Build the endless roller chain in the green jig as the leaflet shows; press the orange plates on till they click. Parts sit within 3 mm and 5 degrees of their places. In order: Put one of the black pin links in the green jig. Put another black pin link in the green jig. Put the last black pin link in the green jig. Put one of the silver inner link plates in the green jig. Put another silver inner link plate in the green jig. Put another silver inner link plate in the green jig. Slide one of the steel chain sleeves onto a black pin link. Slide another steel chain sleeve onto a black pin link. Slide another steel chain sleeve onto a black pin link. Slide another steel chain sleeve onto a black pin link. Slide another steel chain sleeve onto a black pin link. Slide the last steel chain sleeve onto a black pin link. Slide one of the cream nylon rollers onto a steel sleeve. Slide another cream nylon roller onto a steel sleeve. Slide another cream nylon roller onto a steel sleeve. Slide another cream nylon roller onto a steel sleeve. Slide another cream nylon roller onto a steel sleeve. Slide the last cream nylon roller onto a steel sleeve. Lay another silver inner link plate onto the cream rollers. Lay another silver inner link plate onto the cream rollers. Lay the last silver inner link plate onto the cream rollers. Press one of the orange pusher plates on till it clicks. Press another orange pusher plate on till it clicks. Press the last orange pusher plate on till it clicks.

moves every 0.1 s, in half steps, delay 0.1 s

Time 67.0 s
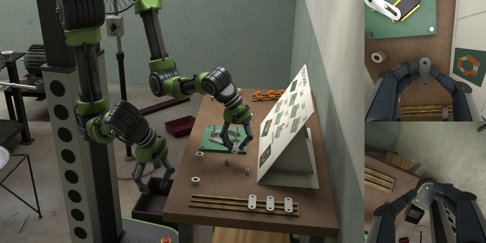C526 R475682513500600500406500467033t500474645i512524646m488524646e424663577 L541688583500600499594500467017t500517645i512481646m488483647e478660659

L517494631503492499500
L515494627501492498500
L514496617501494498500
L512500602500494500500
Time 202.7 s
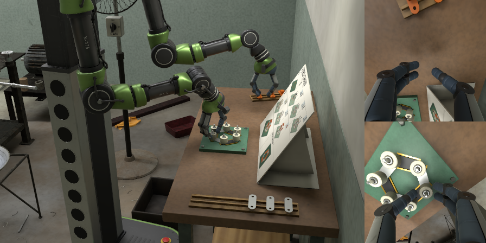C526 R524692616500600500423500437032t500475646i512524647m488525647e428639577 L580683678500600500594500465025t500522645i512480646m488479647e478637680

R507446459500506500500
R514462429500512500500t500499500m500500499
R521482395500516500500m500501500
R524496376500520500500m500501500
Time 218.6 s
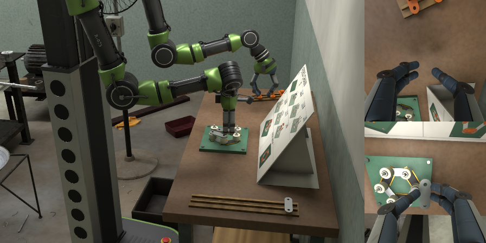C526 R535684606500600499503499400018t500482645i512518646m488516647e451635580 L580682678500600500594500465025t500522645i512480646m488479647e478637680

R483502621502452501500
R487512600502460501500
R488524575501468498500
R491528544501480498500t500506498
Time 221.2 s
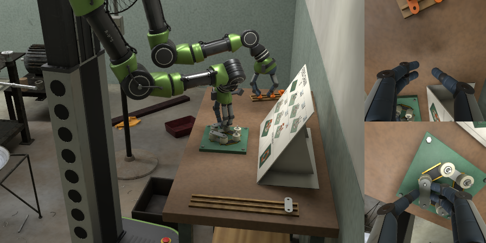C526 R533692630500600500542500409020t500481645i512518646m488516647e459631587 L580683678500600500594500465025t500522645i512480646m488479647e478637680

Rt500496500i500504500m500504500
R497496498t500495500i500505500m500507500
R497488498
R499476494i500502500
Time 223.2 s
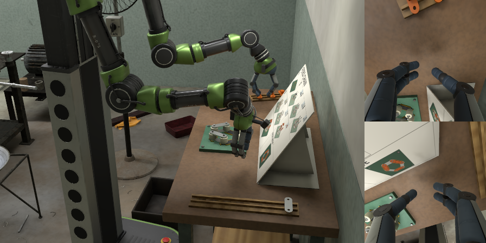C526 R546684558500600501442501418033t500475645i512524647m488524647e453634567 L580682678500600500594500465025t500522645i512480646m488479647e478637680

R523500366500560500500
R526498365498560499500
R527498366498558499500
R533498369498556499500
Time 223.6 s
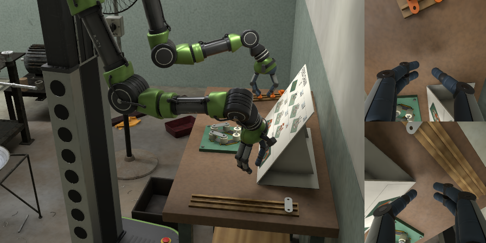C526 R550684534500600501417501444033t500475645i512524647m488524647e458631560 L580682678500600500594500465025t500522645i512480646m488479647e478637680

R539498381498550499500
R544498396497544501500
R552498424497538501500
R560502450498532499500
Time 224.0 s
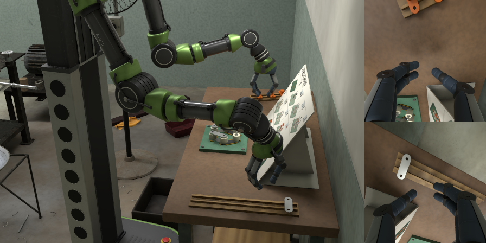C526 R556684516500600501405500468033t500475645i512524647m488524647e464627553 L580682678500600500594500465025t500522645i512480646m488479647e478637680

R563514478498528499500
R561526496498524499500
R545528507498520499500
R526524507498514499500
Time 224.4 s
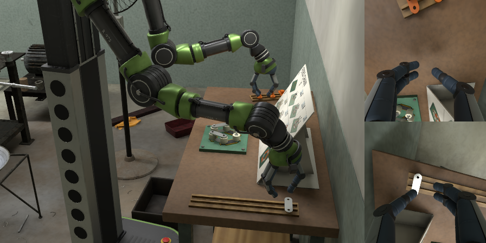C526 R568687510499600501401500487033t500475645i512524647m488524647e476618548 L580682678500600500594500465025t500522645i512480646m488479647e478637680

R510514506
hold
hold
hold
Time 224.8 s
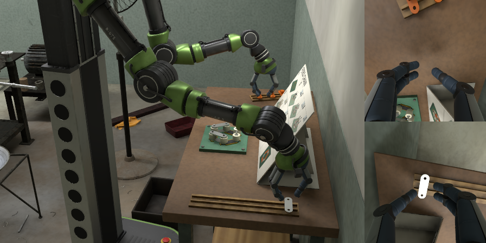C526 R570690510500600500400500492033t500475645i512524647m488524647e477617548 L580682678500600500594500465025t500522645i512480646m488479647e478637680

R497510501
R499524502
R501540503500498500500
R500550504
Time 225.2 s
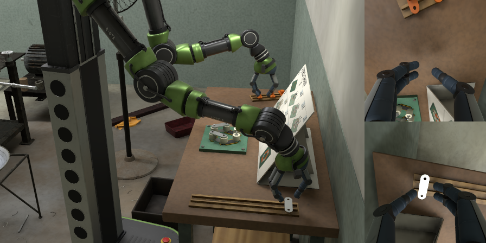C526 R570692510500600500400500492033t500475645i512524647m488524647e478617548 L580682678500600500594500465025t500522645i512480646m488479647e478637680

R500544504501498498500
R499532502t500504500i500496500m500495500
Rt500505500i500495500m500494500
R497504501m500494500
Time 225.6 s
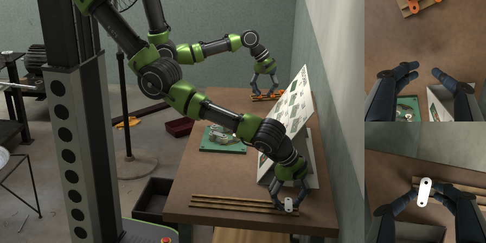C526 R571700511500600500400500491029t500476645i512523647m488522647e481613546 L580682678500600500594500465025t500522645i512480646m488479647e478637680

Rt500505500i500495500m500494500
R496500502500502500500t500505500i500495500m500494499
Rt500499500i500499500m500493499
Rt500498500i500501500m500494500
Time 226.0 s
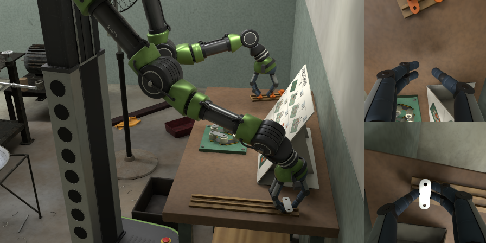C526 R571700511500600500400500491020t500481646i512519647m488517647e481613546 L580682678500600500594500465025t500522645i512480646m488479647e478637680

Rt500503499i500497499m500499499
Rt500508498i500495499m500498499
Rt500511497i500492498m500496498
Rm500494498
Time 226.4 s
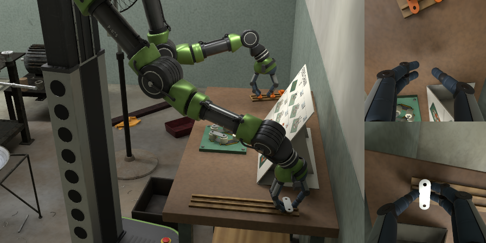C526 R571700511500600500400500491019t500482645i512519647m488516647e481613546 L580682678500600500594500465025t500522645i512480646m488479647e478637680

Ri500492498
R497496501
R497486501
R496474502500498500500
R488456511500478500500
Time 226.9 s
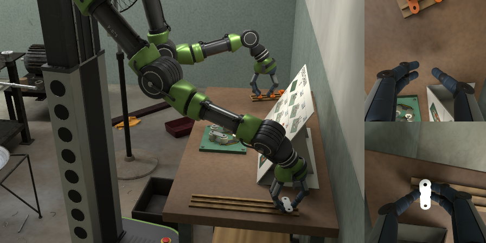C526 R571699511500600500400500491018t500482645i512518647m488516647e480614547 L580683678500600500594500465025t500522645i512480646m488479647e478637680

R478446524500452500500
R461452544500422500500
R448462557500402500500
R439478570501390498500
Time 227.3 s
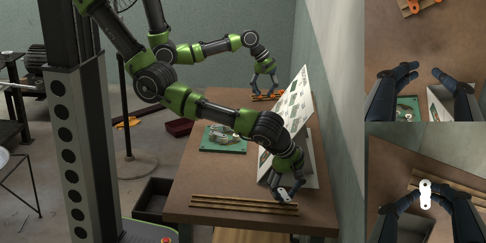C526 R567692516500600500407500462018t500482645i512518647m488516647e474619549 L580682678500600500594500465025t500522645i512480646m488479647e478637680

R434486574499384497500
R430492581495384490500
R426492584488388481500
R424494584478394467500
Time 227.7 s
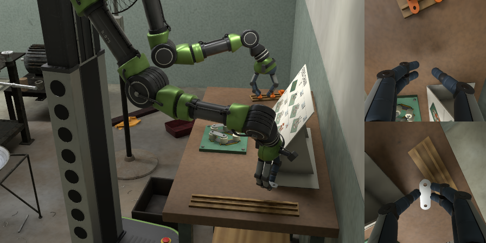C526 R556689528504600498451500413018t500482645i512518647m488516647e466626554 L580683678500600500594500465025t500522645i512480646m488479647e478637680

R426496581470400458500
R431496572464402456500
R441496564461402461500
R449496558457400471500
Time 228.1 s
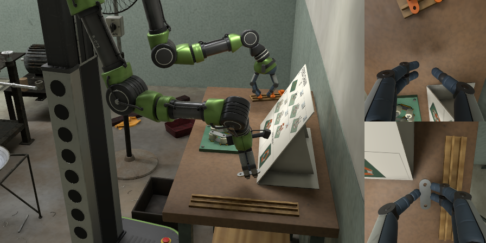C526 R545688541531594490508487401018t500482645i512518647m488516647e447635566 L580682678500600500594500465025t500522645i512480646m488479647e478637680

R455498552452398482500
R463498548449398491500
R465498544448398500500
R468496544447398505500
